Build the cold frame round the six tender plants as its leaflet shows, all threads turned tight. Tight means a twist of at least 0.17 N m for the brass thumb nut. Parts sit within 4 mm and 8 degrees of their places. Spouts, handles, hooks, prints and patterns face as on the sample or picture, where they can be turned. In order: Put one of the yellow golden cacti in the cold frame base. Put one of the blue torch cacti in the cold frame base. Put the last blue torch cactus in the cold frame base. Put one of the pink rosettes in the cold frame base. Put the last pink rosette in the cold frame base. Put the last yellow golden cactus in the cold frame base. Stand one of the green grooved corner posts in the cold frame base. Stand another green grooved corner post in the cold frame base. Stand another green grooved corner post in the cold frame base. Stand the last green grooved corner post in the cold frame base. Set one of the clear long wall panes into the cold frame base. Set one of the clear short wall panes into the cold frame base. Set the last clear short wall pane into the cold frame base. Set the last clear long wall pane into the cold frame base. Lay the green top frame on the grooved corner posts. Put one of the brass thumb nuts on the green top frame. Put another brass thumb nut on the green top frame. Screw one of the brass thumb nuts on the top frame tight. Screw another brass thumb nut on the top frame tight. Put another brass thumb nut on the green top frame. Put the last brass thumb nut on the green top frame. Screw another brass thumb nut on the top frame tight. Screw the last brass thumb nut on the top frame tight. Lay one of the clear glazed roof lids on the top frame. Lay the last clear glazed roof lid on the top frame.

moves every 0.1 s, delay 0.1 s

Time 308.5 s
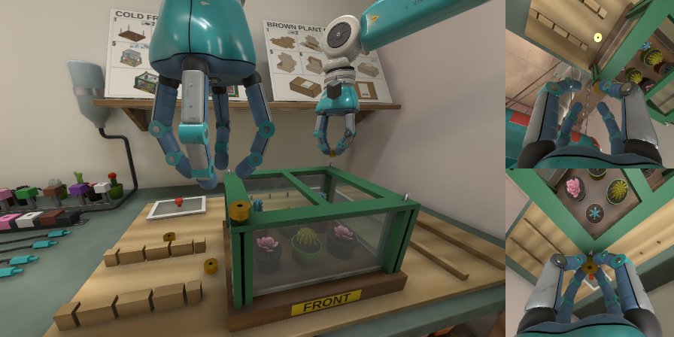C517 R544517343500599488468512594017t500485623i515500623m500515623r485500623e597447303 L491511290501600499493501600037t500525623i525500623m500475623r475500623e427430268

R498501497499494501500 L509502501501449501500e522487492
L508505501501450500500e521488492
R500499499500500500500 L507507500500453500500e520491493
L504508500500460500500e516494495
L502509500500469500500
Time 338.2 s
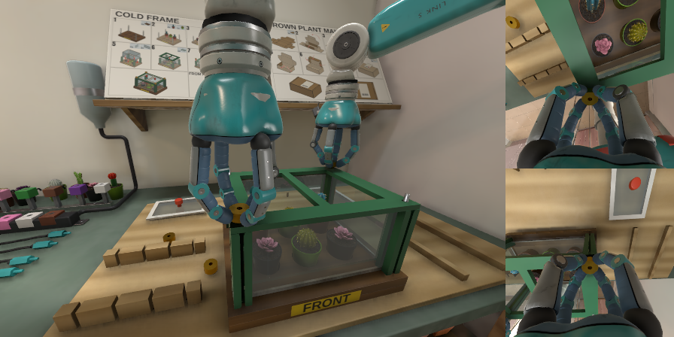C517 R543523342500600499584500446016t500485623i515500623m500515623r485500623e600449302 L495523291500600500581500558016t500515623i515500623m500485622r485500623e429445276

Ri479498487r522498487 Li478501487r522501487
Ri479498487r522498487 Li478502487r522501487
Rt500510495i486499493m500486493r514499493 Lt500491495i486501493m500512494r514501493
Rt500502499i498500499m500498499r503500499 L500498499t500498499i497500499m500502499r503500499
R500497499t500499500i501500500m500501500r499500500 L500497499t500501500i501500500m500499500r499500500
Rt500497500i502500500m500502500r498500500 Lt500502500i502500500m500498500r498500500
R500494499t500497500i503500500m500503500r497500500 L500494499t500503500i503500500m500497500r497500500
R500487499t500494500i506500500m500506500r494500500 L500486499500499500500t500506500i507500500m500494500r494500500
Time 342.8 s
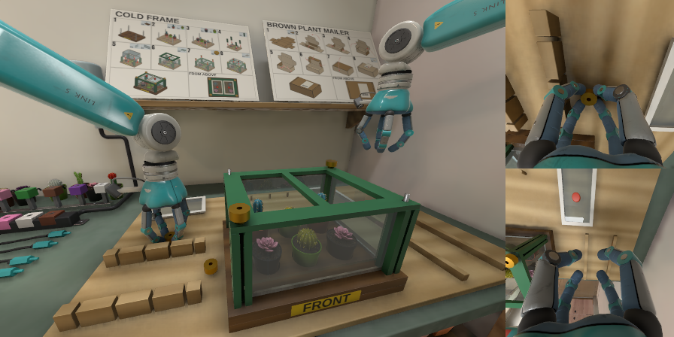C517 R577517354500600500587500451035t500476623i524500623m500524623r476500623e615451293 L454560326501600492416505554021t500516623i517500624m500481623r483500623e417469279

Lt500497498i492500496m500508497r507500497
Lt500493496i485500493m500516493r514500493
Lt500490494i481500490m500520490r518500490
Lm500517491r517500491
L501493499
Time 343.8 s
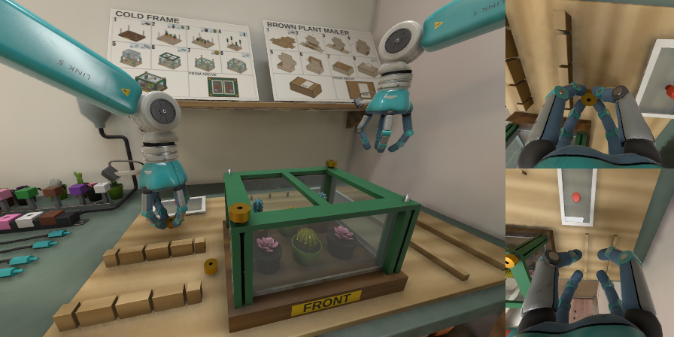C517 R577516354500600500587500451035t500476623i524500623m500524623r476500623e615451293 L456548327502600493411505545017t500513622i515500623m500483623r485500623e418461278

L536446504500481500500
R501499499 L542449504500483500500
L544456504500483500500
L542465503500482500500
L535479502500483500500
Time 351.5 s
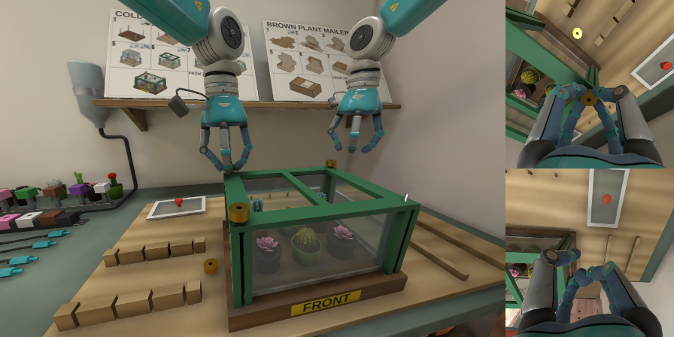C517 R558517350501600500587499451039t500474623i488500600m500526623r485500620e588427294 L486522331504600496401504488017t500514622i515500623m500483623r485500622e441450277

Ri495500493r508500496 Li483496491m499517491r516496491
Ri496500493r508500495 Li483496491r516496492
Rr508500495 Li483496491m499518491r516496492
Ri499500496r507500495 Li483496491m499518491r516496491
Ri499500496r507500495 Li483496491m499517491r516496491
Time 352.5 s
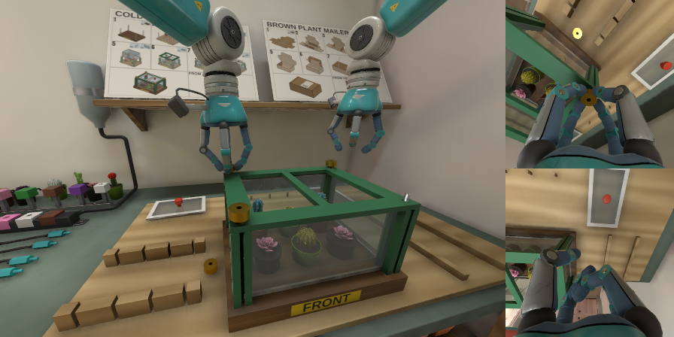C517 R558517350501600500587499451039t500474623i482500585m500526623r502500609e588427294 L486522331504600496401504488017t500514622i515500623m500483623r485500623e441450277

Ri500500497r505500497 L499496499t500503500i502500500m500498500r498500500
R499497498500498500500i500500497r505500496e506504501 L500493499t500504500i503500500m500497500r497500500
R494494495500491500500i500500497r505500496e508504500 L500486499t500507500i507500499m500495499r494500499
R487491489500484499500r505500496e510504498 L496481499t500507500m500494499r494500500
R476486479501477499500i500500499e510502497 L487483498501502501500t500505501i505500500m500497500
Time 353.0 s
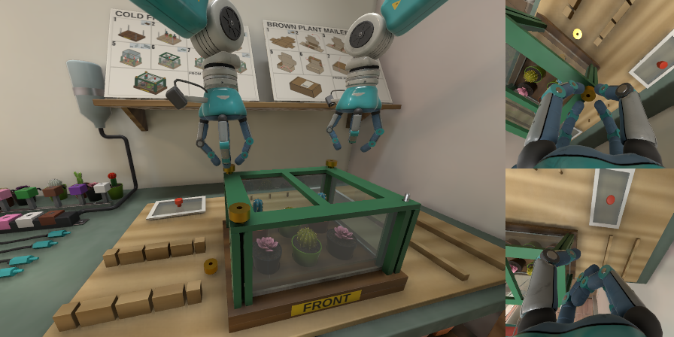C517 R557516349501600500590499456039t500474623i483500580m500526623r508500605e591428294 L485520331504600496401503488027t500519622i519500623m500478623r481500623e441449277

R466481471501474498500e509502498 L474489497502503501500t500503501r497500501
R459477466500474498500e501498499 L459496495502504501500
R456478464500473498500 L447501493502504502500
R454479463500469498500 L441502494501503502500
R452482463499466497500 L441501495501502501500
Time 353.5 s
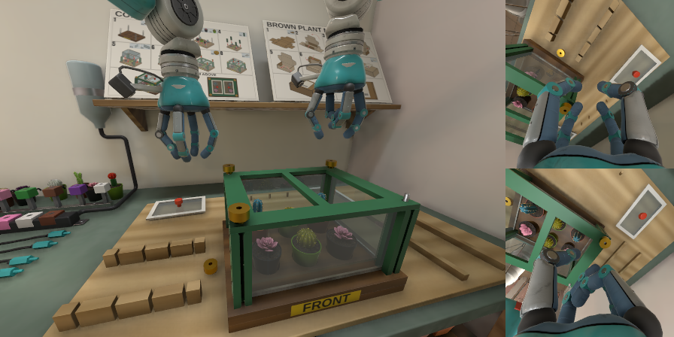C517 R536506333504600502600496507039t500474623i483500579m500526623r510500604e592427293 L465516329501600499400501494035t500524623i524500623m500475623r476500623e427441274

R451487465499466497500 L446501494501502501500
R449493467499469498500e462494503 L455499493
R447499469499476498500e456496503 L468498493500501500500
R446504471499480498500e452501505 L481498494
R446510475499479499500e450507506 L491499497
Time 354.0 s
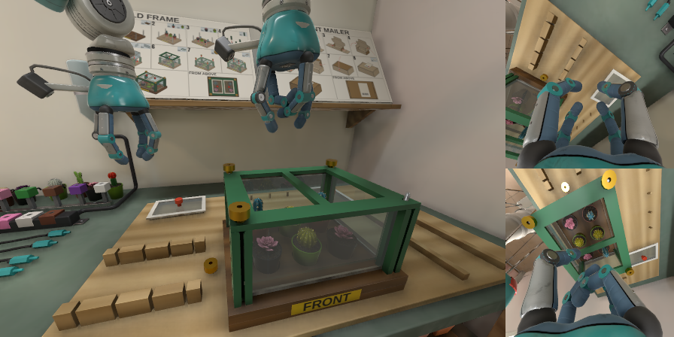C517 R509502315508600504581492558039t500474623i483500579m500526623r510500604e573423294 L441516326501600500400501496035t500524623i524500623m500475623r476500623e408438267

R447516478498477499500e449514505 L498499499500500501500
R447522481498473498500e447521504
R450528483498469497500
R456536486498464496500
R466545490498462496500
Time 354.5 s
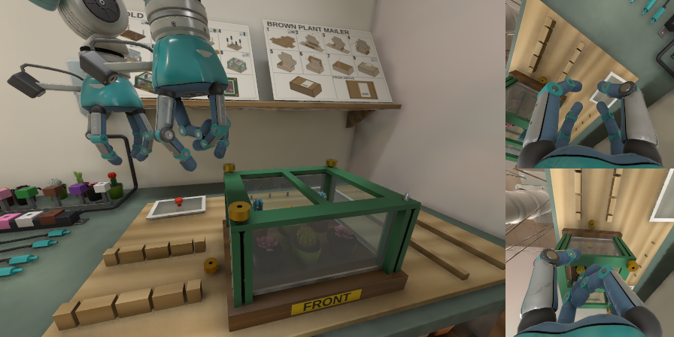C517 R481514304511599504542492591039t500474623i483500579m500526623r510500604e545431297 L440516326500600500400500497035t500524623i524500623m500475623r476500623e406438267

R481553496497462496500
R495556502497465497500e484538508
R507554506497472498500
R513547507498479498500
R515536507499487498500
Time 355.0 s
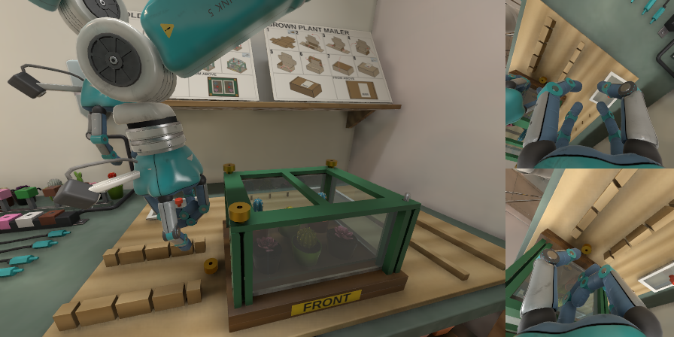C517 R476543304514599506481496598039t500474623i483500579m500526623r510500604e532452301 L440516326500600500400500496035t500524623i524500623m500475623r476500623e406438267

R512523505500493499500
R506510502500497500500
R502502500
R501500499
hold
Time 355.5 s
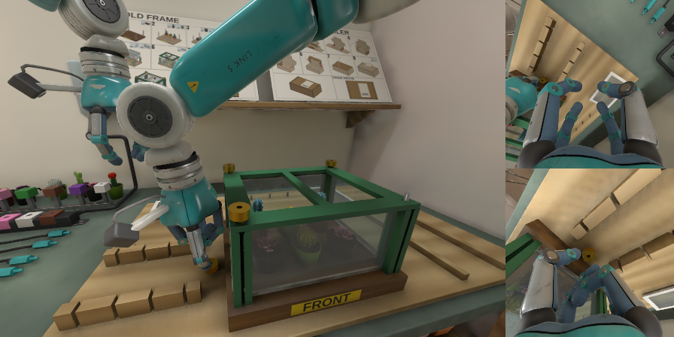C517 R479552306514599507471497596039t500474623i483500579m500526623r510500604e533460303 L440516326500600500400500496035t500524623i524500623m500475623r476500623e406438267

hold
hold
R502506500
R503513500
R503516500
R502514500
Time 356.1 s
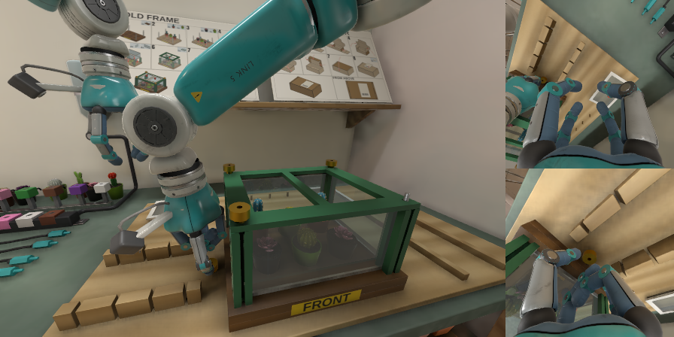C517 R480555306514599507471497596039t500474623i483500579m500526623r510500604e533462303 L440516326500600500400500496035t500524623i524500623m500475623r476500623e406438267

R502508500
hold
hold
hold
Rt500506501m500496501
hold
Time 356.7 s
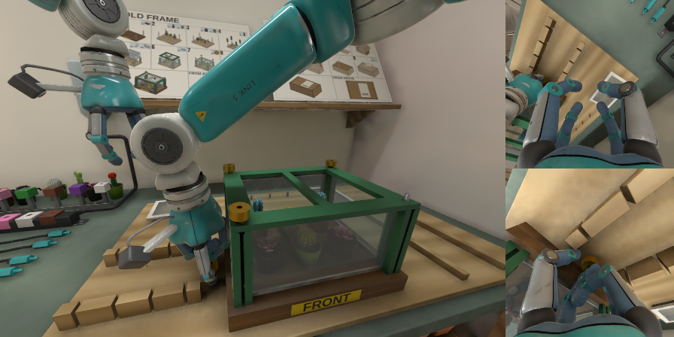C517 R481559307514599507471497596039t500474623i483500579m500526623r510500604e533464304 L440516326500600500400500496035t500524623i524500623m500475623r476500623e406438267

Rt500507501m500496501
Rt500507499m500496501
Rm500495500
Rm500494499
Rm500493499
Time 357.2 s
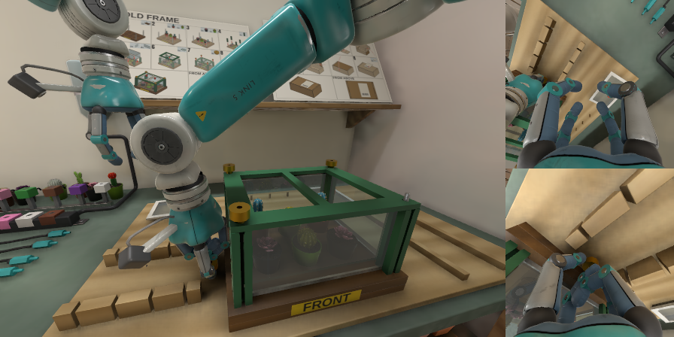C517 R481559307514599507471497596023t500484623i483500579m500520625r510500604e533464304 L440516326500600500400500496035t500524623i524500623m500475623r476500623e406438267

Rt500501500m500493499
Rt500503499m500493498
Rt500506498m500491497
Rt500509496m500491496
hold
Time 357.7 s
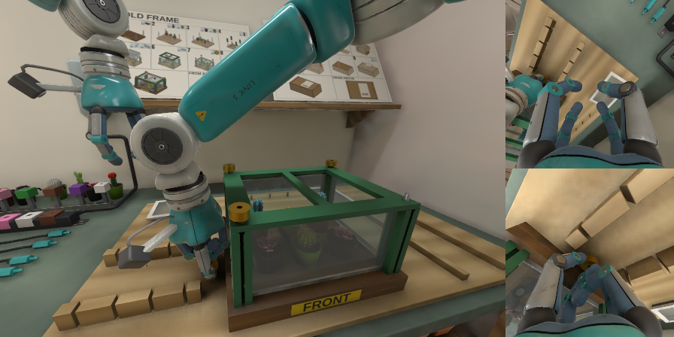C517 R481559307514599507471497596019t500484624i483500579m500516625r510500604e533464304 L440516326500600500400500496035t500524623i524500623m500475623r476500623e406438267

R500497498
R498490497500499500500
R496479496500498500500
R492465492500497500500
R489453487500495500500e499470493
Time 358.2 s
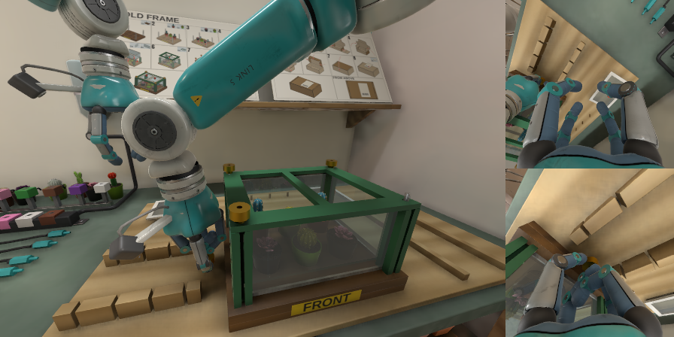C517 R480554306514599507470497595018t500485623i483500579m500517625r510500604e533462303 L440516326500600500400500496035t500524623i524500623m500475623r476500623e406438267

R489444485500491500500e501465491
R493440485499489501500e507464492
R506442489499487501500
R522446495499486500500
R539457501499487500500
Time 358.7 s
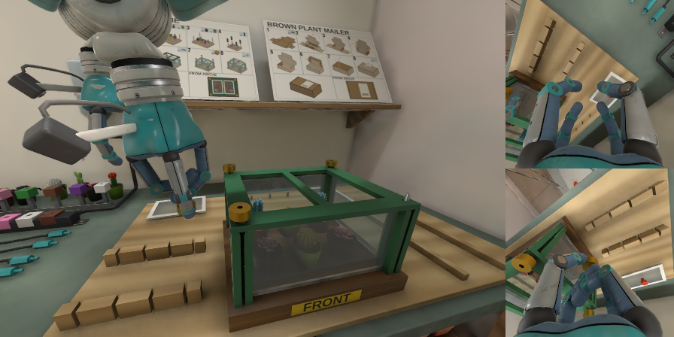C517 R478524299511599509452498588018t500485623i483500579m500517625r510500604e537444300 L440516326500600500400500496035t500524623i524500623m500475623r476500623e406438267

R551467506500489500500
R559478506500490500500e561482502
R562486504500491500500e563487499
R563493501499491500500e564493496
R564497500499490500500e565499492
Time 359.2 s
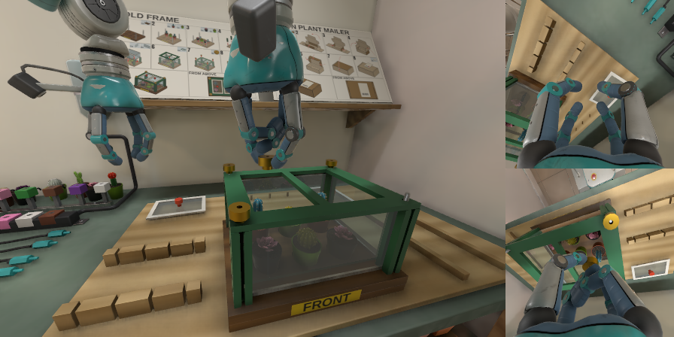C517 R504511302509599510437497577018t500485623i483500579m500517625r510500604e567432301 L440516326500600500400500496035t500524623i524500623m500475623r476500623e406438267

R564501499500490499500e565504488
R564504498500491499500e565508483
R561506498500491500500e563511477
R556508498500490500500e558513474
R544510498500490499500
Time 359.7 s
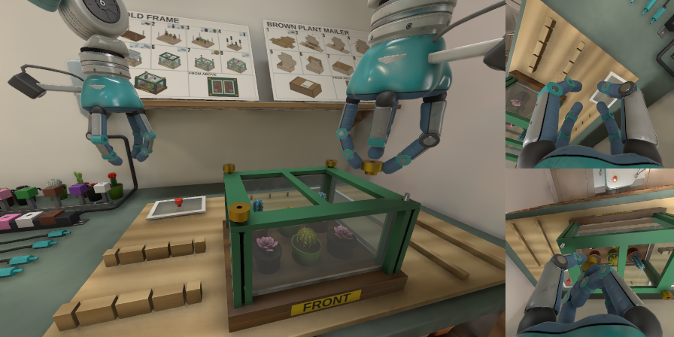C517 R541513302506599511422497563018t500485623i483500579m500517625r510500604e603435293 L440516326500600500400500496035t500524623i524500623m500475623r476500623e406438267

R529511498500492499500
R514508499500495500500
R504503500
hold
R499499499
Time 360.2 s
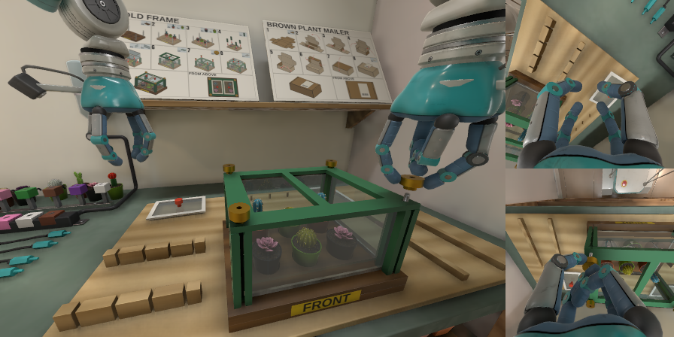C517 R552518302505599512416497554018t500485623i483500579m500517625r510500604e617440286 L440517326500600500400500496035t500524623i524500623m500475623r476500623e406438267

hold
hold
hold
R501499499502500501500
R502501500503500503500
R502503500503500503500
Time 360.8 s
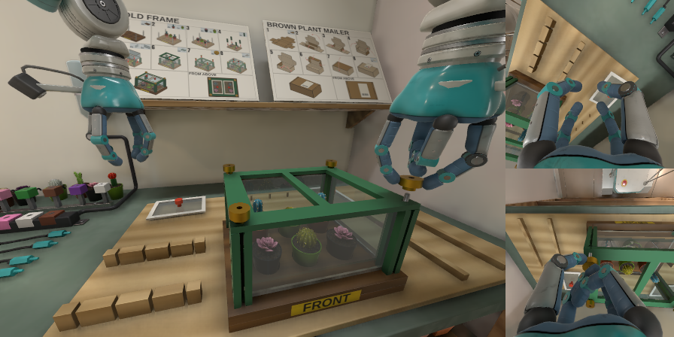C517 R552518302504599513416497555018t500485623i483500579m500517625r510500604e617440286 L440517326500600500400500496035t500524623i524500623m500475623r476500623e406438267

R501503499
R500503499
R500503499
R501503499
R501503499
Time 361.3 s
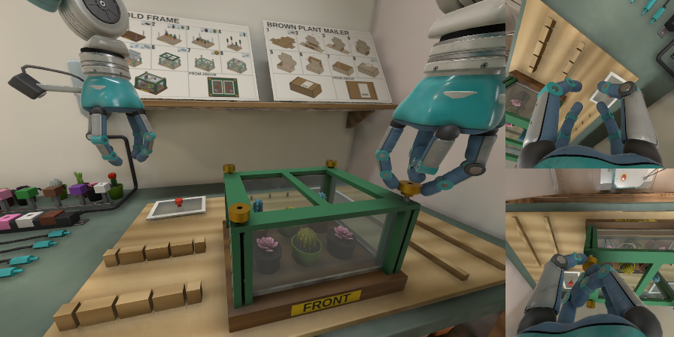C517 R552521302502599515416493554018t500485623i483500579m500517625r510500604e618442285 L440517326500600500400500496035t500524623i524500623m500475623r476500623e406438267

R500502499
R500501499
R500500499
hold
hold
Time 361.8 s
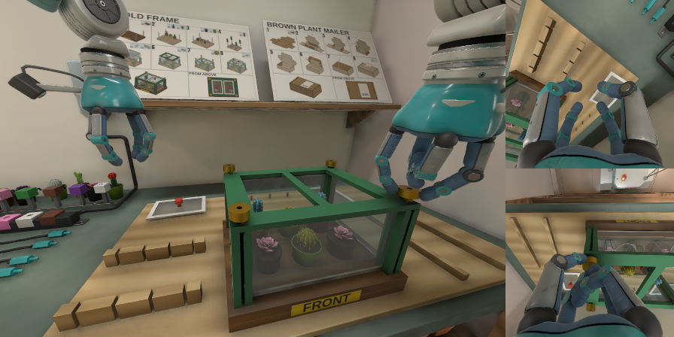C517 R552522302502599515416493554018t500485623i483500579m500517625r510500604e618442286 L440517326500600500400500496035t500524623i524500623m500475623r476500623e406438267

Rt500493500m500504500
hold
Rt500493500
Rt500493500m500504500
Rt500494500m500504500
Rt500498499m500504499
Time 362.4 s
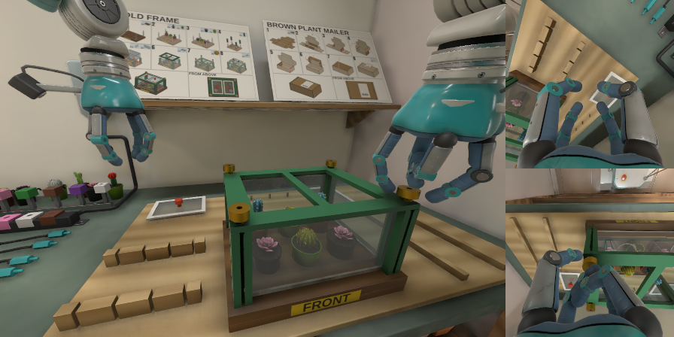C517 R552522302502599515416493554032t500476623i483500579m500521625r510500604e618442286 L440517326500600500400500496035t500524623i524500623m500475623r476500623e406438267

Rm500504500
Rm500504499
Rm500502499
Rt500498501
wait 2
L509499500500499500500t500501500i501500500r499500500
L520499500500497500500
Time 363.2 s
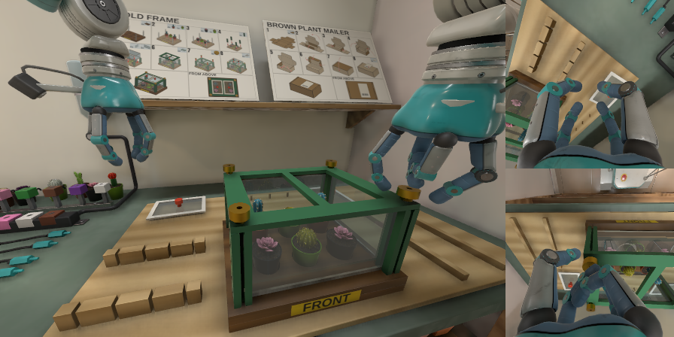C517 R552522302502599515416493554039t500473623i483500579m500526623r510500604e618442286 L440517326500600500400500496035t500524623i524500623m500475623r476500623e406438267

L535499501500493500500
L548499502500490500500
L557497503500488500500
L560494504500487500500
L558491506501488500500
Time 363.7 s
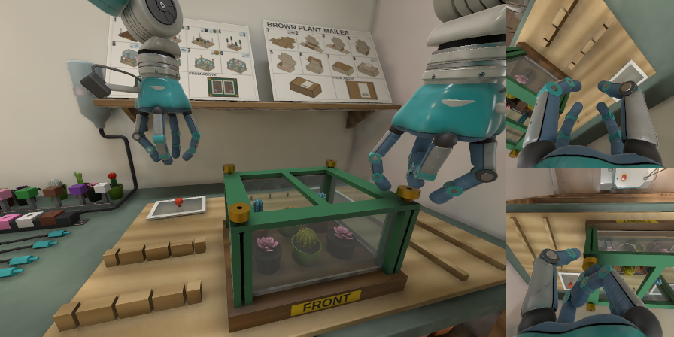C517 R552522302502599515416493554039t500473623i483500579m500526623r510500604e618442286 L460517327500600500402500482036t500525623i525500623m500475623r475500623e421438272

L554491507501490500500
L542498505500493499500
L528506503500495499500
L513507501
L504503500
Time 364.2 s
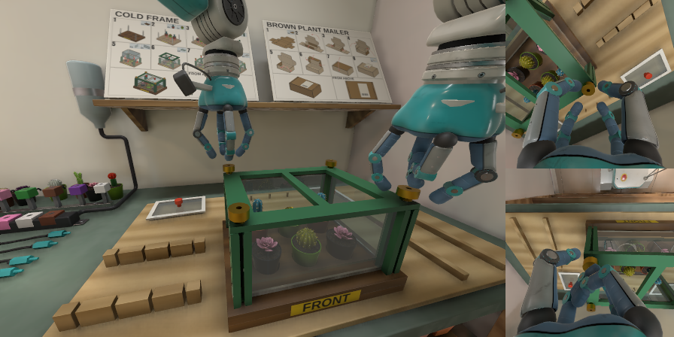C517 R552522302502599515416493554039t500473623i483500579m500526623r510500604e618442286 L486516331500600500406500466036t500525623i525500623m500475623r475500623e442444275

hold
L500499499
hold
L500499499
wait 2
L500505500
L500510500
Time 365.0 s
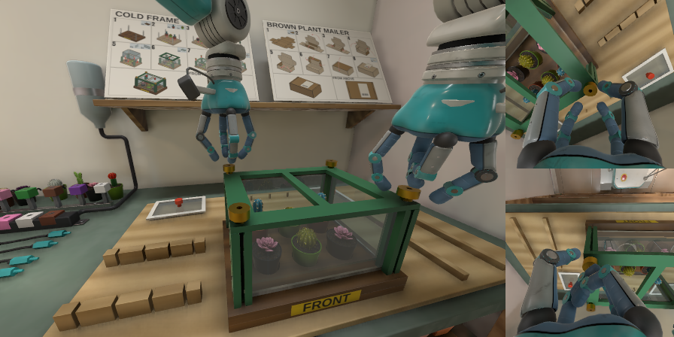C517 R552522302502599515416493554039t500473623i483500579m500526623r510500604e618442286 L487517331501600500406501466036t500525623i525500623m500475623r475500623e443445275

L501512500500500501500
L500511499
L500507499
hold
hold
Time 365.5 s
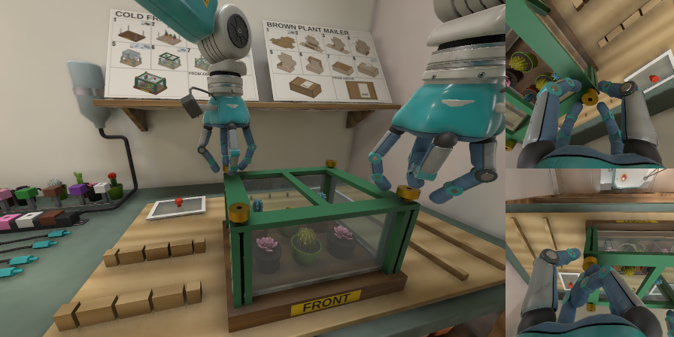C517 R552522302502599515416493554039t500473623i483500579m500526623r510500604e618442286 L487523331500600500406500466036t500525623i525500623m500475623r475500623e444448276

hold
R500495499500497500500t500498500i527500536m500503500r469500518 L500498499500496500500t500498499i497500499m500503499r503500499
R500491499500494499500i545500544r463500519 L500498499500493500500t500494498i491500497m500508497r509500497
R500488499500493499500r466500515 L500498499500490500500t500498499i497500499m500502499r503500499
R500486499500495499500 L501498499500489500500t500495499i493500498m500507498r507500498
R500487500499496500500i513500504 L501499499500489500500t500502502i504500502m500497502r496500502
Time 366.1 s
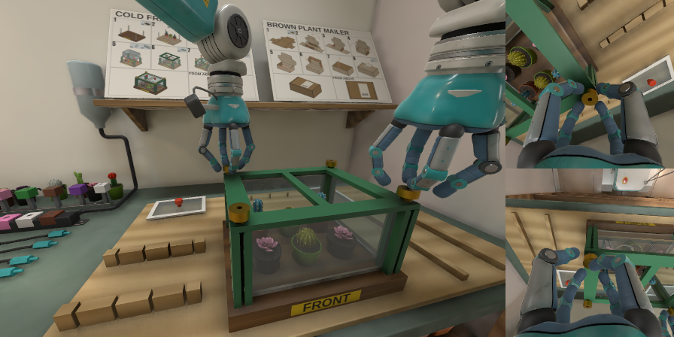C517 R552519302502599515413494549044t500471623i515500619m500528623r480500622e619441285 L486523331500600500410500457028t500521622i520500621m500480621r480500622e444448276

R500490500497496500500 L500499499500489500500i504500502
R499494500496496500500 L500499499500490500500t500503501
R499497500497496500500 L500498499500492500500
R500498500497496500500i501500500 L500498499500495500500
R500498499496496500500
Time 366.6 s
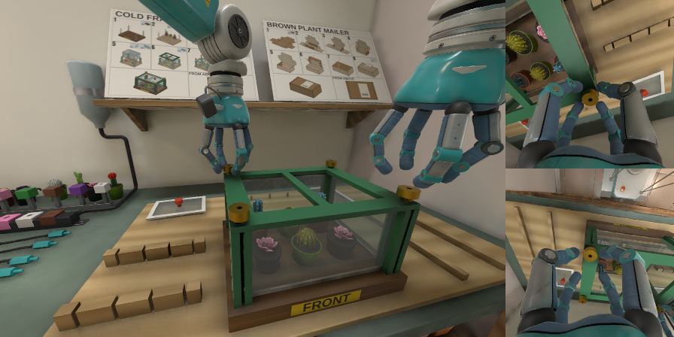C517 R552516302501599511409496542044t500471623i528500623m500529623r472500623e619441284 L487523331500600500419500441032t500523623i523500623m500478623r477500623e445447276

R500499499496496500500
R500499499496497500500
R500499500497497500500
R500499500497497500500
R499503500497497500500e496499503
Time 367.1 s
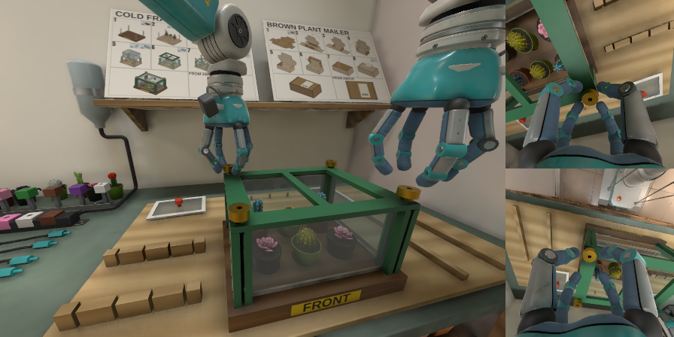C517 R551515302500600504407499536044t500471623i529500623m500529623r472500623e619441284 L487522331500600500420500440032t500523623i523500623m500477623r477500623e445447276

R499507499497498500500
R500509499498498500500
R501510499499498500500
R500509499500497500500
R500507499
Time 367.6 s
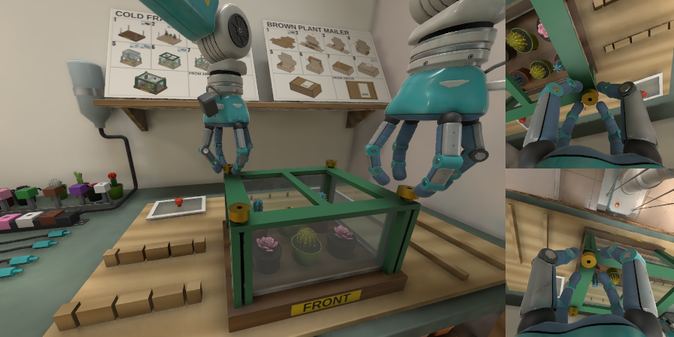C517 R551520302500600499405500532044t500471623i529500623m500529623r472500623e618442286 L487522331500600500420500440032t500523623i523500623m500477623r477500623e445447276

R500503499500499500500
hold
hold
R500499500500503500500t500505500i496500500m500495500r504500500 L500499499501503500500t500496500i495500500m500504500r505500500
R500499500500506500500i495500500r505500500 L500499499501507500500t500495500m500505500r506500500
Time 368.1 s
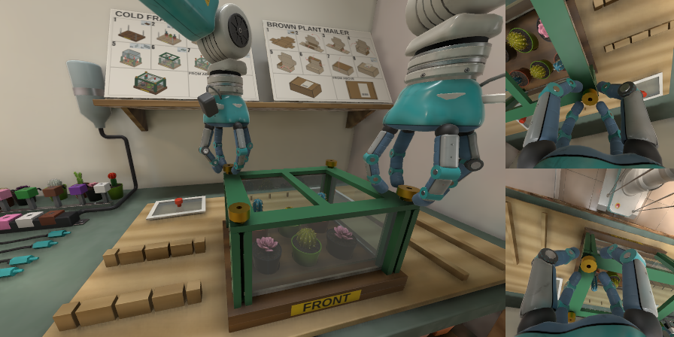C517 R551522302500600499405500530044t500471623i529500623m500529623r472500623e618443287 L487522331500600500420500440032t500523623i523500623m500477623r477500623e445447276

R500499499500508500500t500505500m500495500r505500500 L500498499500508500500t500495500i494500500m500505500
R500498499500509500500t500505500i495500500m500494500r505500500 L501499499499509500500t500495500i494500500m500505500r506500500
R500498499500515500500t500505500i495500500m500495500r505500500 L501499499500515500500t500495500i494500500m500505500r506500500
R500498499500523500500t500505500i495500500m500494500r505500500 L500499499500523500500t500500499i494500500m500505500r501500500
R500499499501537500500t500505500i495500500m500494500r506500500e498496499 L500499499500537500500t500497498i496500498m500503498r506500497
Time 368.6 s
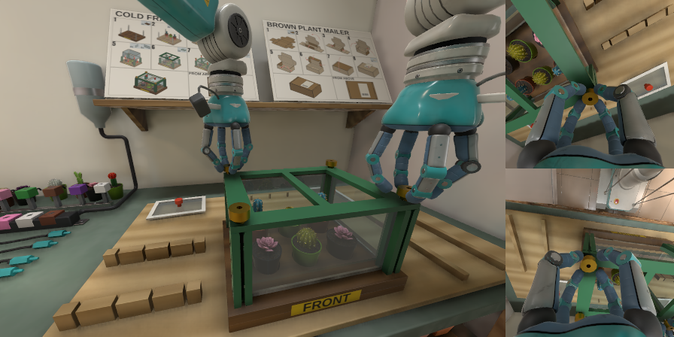C517 R551522302500600499411501546029t500479623i522500623m500522623r478500623e618443287 L487522331500600500411500455021t500517624i516500624m500483624r482500624e444447276

R500499499501551500500t500505500i495500500m500494500r506500500 L501499499500550500500t500493497i491500495m500509495r511500494
R500499499500557500500t500500499i495500500m500494500r506500500 L500499499500557500500t500491496i489500493m500510494r514500493
R500499499500558500500i495500500m500494499r501500499e499494499 L500499499500559499500m500509496r513500494
R500499499500558500500t500499499i495500500m500499499 L501498499500559500500i490500495
R500499498500558500500t500503499i497500499m500496498r506500498 L501498499500558500500i489500495m500509496
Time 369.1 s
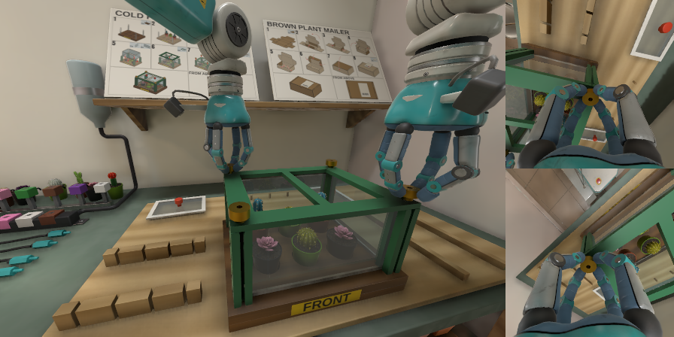C517 R551522302500600500470501595020t500482624i516500623m500515624r482500624e617441287 L487522331500600500405500531018t500516623i515500623m500485623r483500623e441451277

R501499498500559500500t500507498i493500496m500490495r513500495e498497499 L501498499500558500500t500493497i490500495
R501499498500559500500t500510496i488500493m500484492r518500492 L501498499500559500500t500492496i488500494m500510495r513500494
R500498498500559500500t500510496i485500492m500482491r519500491 L501498499500559499500t500491496i486501493m500512494r514501493
R500498498500558500500i486500492e498494499 L502498499500558499500t500490495i485501492m500513493r516501492
R499498498500558500500 L502498498501558500500i485501492
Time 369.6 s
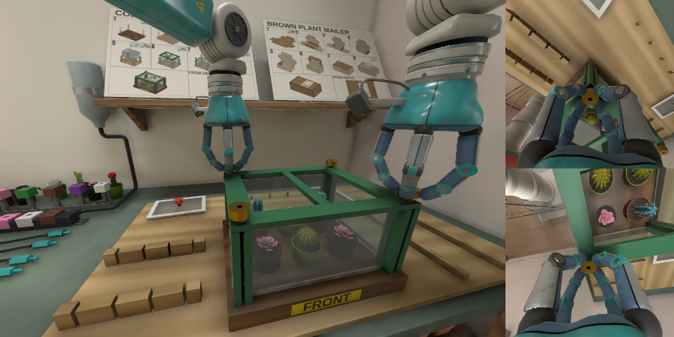C517 R551522303500600499578500563017t500484622i514500623m500515624r483500624e616439286 L486522331500600500494500600018t500516623i515500623m500485623r484500623e438455279

R499498498500558500500m500483491 L502498498501559500500i485501492r515501492
R499498498501558500500e497495499 L502498498500559500500i485501492r515501492
R498498498501559500500 L502498498500558499500
R498498498501559500500 L502498498500558499500
R498498498500558501500e497494499 L502498498500559500500
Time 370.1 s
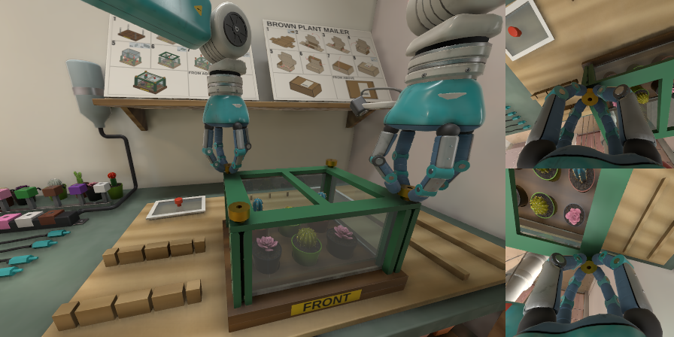C517 R552522302501600499592499461017t500484623i514500623m500515624r484500624e615437286 L486522331500600500585500552017t500516622i515500623m500485623r484500623e436458279

R497498499500558501500 L501498498500559500500
R497498499501558500500 L501498498500559500500
R497498499501558500500e495494500 L501498498500559500500
R497498499501558500500 L501498498500559500500
R497498500500559500500i486501493m501483491r516501492 L501498498499558500500
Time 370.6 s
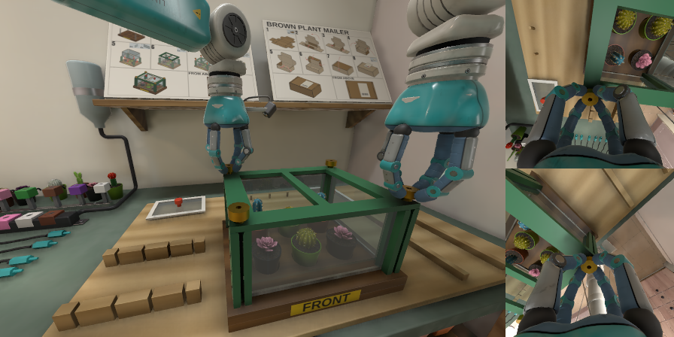C517 R552522302501600499520499402017t500484623i514500623m500515624r484500624e613434285 L486523331500600501591500459017t500516622i515500623m500485623r484500623e435462280

R498498500500559500500i486501493m502483491r516501492e494493499 L501498498499558500500
R498498500501558500500t500509495i485501492m502483491r516501492e498497500 L501498498500559500500
R498498500501558500500i485501492m502483491r516501492 L501498498500559500500
R498498501501558500500i485501492m502483491r516501492 L501498498500559500500
R499498501501554500500i485501492m502483491r516501492 L500498498500554499500t500491496i487501494m500512494r515501493
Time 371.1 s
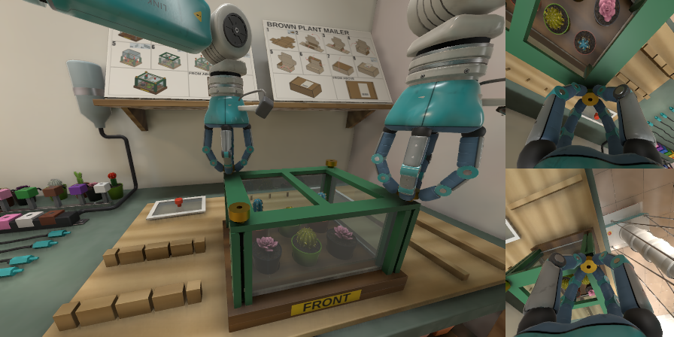C517 R552522302500600499416500445017t500484623i514500623m500514623r484500624e612433285 L486523331500600500495500400017t500516622i514500623m500485623r484500623e435464280

R499498501500535500500i486501492m502483491r516501492 L500497498500534500500t500490496i486501493m500514493r516501492
Ri486501492m502484491r516501492 L501497498500513500500i486501493r516501492
Ri486501492m503484491r517501491 Li486501492r516501492
R499498500501500500500i486501493m503484491r516501492 Lt500490495i486501493r516501492
Ri486501493m503484491r516501492
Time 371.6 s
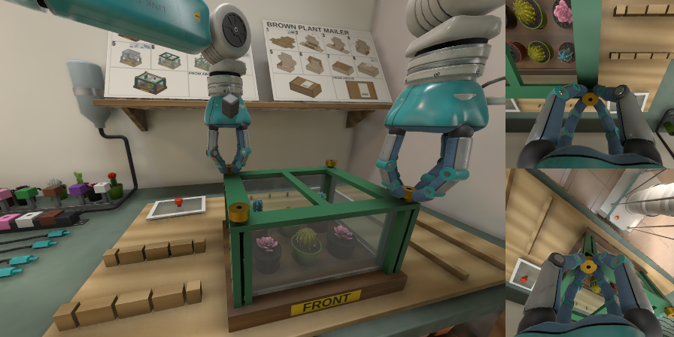C517 R551522302500600499400500495017t500483623i514500623m500514623r484500624e612432285 L486523331500600500445500416017t500516623i514500623m500485623r484500623e435465281

Ri486501493m503484491r516501492
Rt500507497i489501495m502488494r513501494 L501498499500499500500t500493496i489501495m500510495r513501494
R500498501501496501500t500503499i496500498m501496498r504500498 L501498499500496500500t500497499i496500499m500504499r504500499
R500498501500492501500t500499500i501500500m500501500r499500500 L500498498500493500500t500501500i501500500m500499500r499500500
R499498501500487500500t500498500i502500500m500502500r498500500 L500498499500488500500t500502500i502500500m500498500r498500500
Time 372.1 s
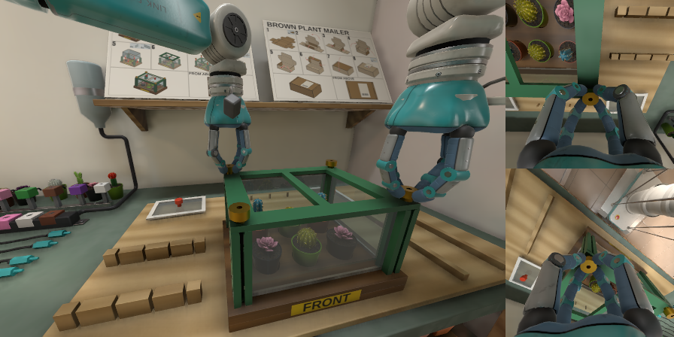C517 R551522302500600499400500492018t500483623i515500623m500515624r483500624e612432285 L487523331500600500449500414019t500516623i515500623m500484623r483500624e435465281

R499498501501480500500t500497500i503500500m500503500r497500500 L500498499500480500500t500503499i503500499m500497499r497500499
R500499500501466500500t500496500i503500500m500504500r496500500 L500498499500465500500t500504499i504500499m500496499r496500499
R501499499500453500500t500494500i506500500m500507500r494500500e502504501 L500499499500451500500t500505500i506500500m500495500r495500499e501494499
R501499499500446500500t500496500i506500499r496500499 L500499499500444500500m500495501r497500500
R500498499500445500500t500499500i504500500 L500498499500442500500m500497500
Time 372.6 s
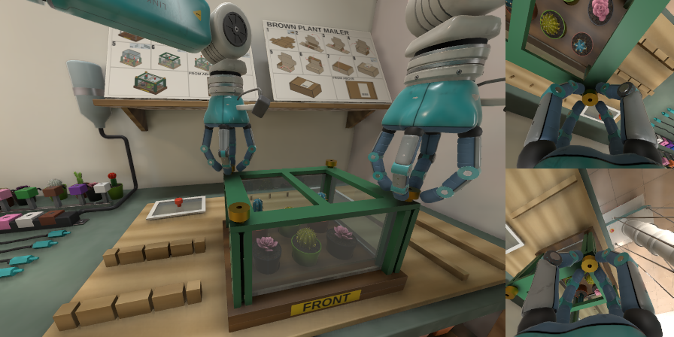C517 R551522302500600499422500437030t500476623i521500623m500520623r478500624e613434285 L487523331500600500507500400029t500522623i520500623m500479623r478500623e435464280

R500499498500445500500t500501500e502504501 L500498499500442500500i502500500m500499500
R500499499500446500500 L500499500500442500500
R500499499500446500500 L500499499500442500500
R500498499500445500500i499500500e503504501 L500499499500442500500
R501498499500445500500 L500498499500442500500
